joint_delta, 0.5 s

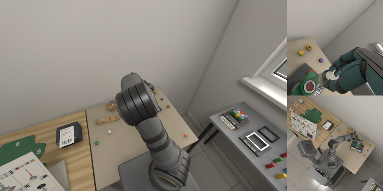R joints -40 27 -48 109 -26 41 92, 487 -112 184, 3 -2 -100, 24 -97 3, 17, tips 12 23 105, 18 54 106, 3 52 105. Torso joints 578. Base. Camera 12 127 749, 62 -27 -74, -40 -92 0

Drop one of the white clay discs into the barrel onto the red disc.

R498499500503497495500518t500492500i500508500m500512501 B500500500
